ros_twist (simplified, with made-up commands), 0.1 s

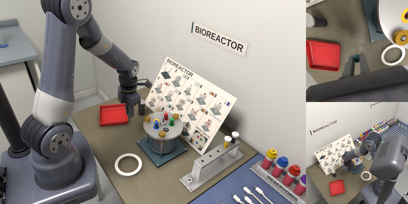R 373 171 133, -1 0 -100, 17 -98 0, 16. Base. Camera 132 -557 772, 35 72 -60, 91 -42 2

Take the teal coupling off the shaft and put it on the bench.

twist: {linear: {x: -0.022, y: 0.021, z: -0.235}, angular: {x: 0.00, y: 0.00, z: 0.00}}
gripper: {position: 0.000}
cmd_vel: {linear: {x: 0.000, y: 0.000}, angular: {z: 0.00}}
